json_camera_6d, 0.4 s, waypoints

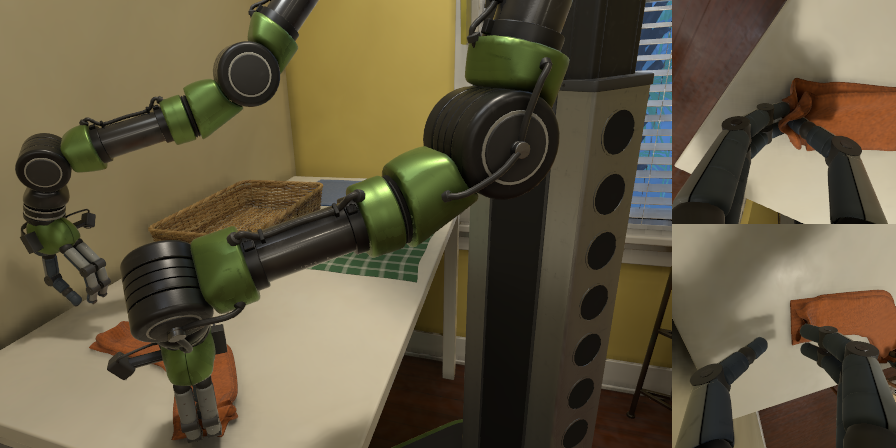R -437 123 800, 35 90 24, 89 -24 -40, 36, tips 0 -27 145, 12 26 146, -12 26 146. L -163 250 570, 7 94 34, -27 -31 91, 0, tips 0 11 144, 12 -2 147, -12 -2 146. Base. Camera 1220, -7 -93 -35
{"right": {"position": [-0.437, 0.123, 0.800], "rotation": [0.301, -0.353, 0.886, 0.886, -0.242, -0.397], "gripper": 0.036, "thumb": [0.000, -0.027, 0.145], "index": [0.012, 0.026, 0.146], "middle": [-0.012, 0.026, 0.146]}, "left": {"position": [-0.163, 0.250, 0.570], "rotation": [-0.960, 0.154, -0.235, -0.273, -0.314, 0.909], "gripper": 0.000, "thumb": [0.000, 0.011, 0.144], "index": [0.012, -0.002, 0.147], "middle": [-0.012, -0.002, 0.146]}, "base": [0.000, 0.000, 0.000]}

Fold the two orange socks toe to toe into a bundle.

{"right": {"position": [-0.437, 0.123, 0.800], "rotation": [0.301, -0.352, 0.886, 0.885, -0.242, -0.397], "gripper": 0.036, "thumb": [0.000, -0.027, 0.145], "index": [0.012, 0.026, 0.146], "middle": [-0.012, 0.026, 0.146]}, "left": {"position": [-0.178, 0.207, 0.580], "rotation": [-0.935, 0.178, -0.307, -0.353, -0.399, 0.846], "gripper": 0.000, "thumb": [0.000, -0.014, 0.130], "index": [0.012, 0.021, 0.134], "middle": [-0.012, 0.018, 0.134]}, "base": [0.000, 0.000, 0.000]}
